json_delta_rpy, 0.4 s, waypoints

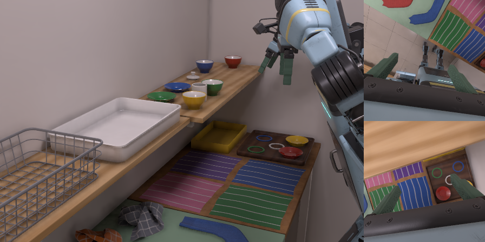R 326 -457 424, 40 -14 -91, -36 -93 -1, 110. L 313 188 542, 0 0 -100, 0 -100 0, 110. Base. Camera 451 1475 842, 11 -94 -33, -99 -12 0

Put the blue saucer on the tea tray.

{"right": {"position": {"x": 126.8, "y": 87.0, "z": 23.4}, "rotation": {"roll": 0.1, "pitch": -0.4, "yaw": 7.4}}, "left": {"position": {"x": 0.1, "y": 0.1, "z": -0.1}}}
